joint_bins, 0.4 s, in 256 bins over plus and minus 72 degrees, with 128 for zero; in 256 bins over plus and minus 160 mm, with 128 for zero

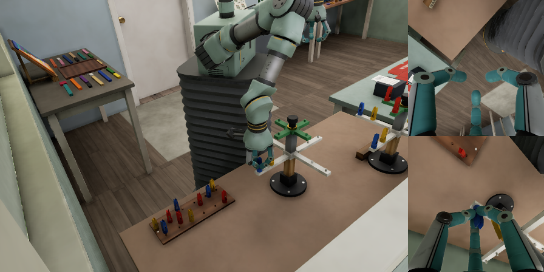R joints 124 12 133 127 73 40 -17, 298 -443 186, 1 6 -100, 41 91 5, 5, tips 0 -9 144, 12 2 146, -10 3 146. L joints 125 44 -96 127 -95 109 -88, 350 175 414, 0 0 -100, -70 -71 0, 38, tips 0 27 132, 23 -13 132, -23 -13 132. Torso joints 415. Base. Camera 528 -1191 829, -41 72 -55, 90 43 -10

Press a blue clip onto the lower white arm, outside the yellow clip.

139 139 138 128 123 106 141 3 128 127 128 128 128 128 128 128 128 128 128 128 128 128 128 128 67 128 128 128 128 128 128 128 128 128 127 128 128 128
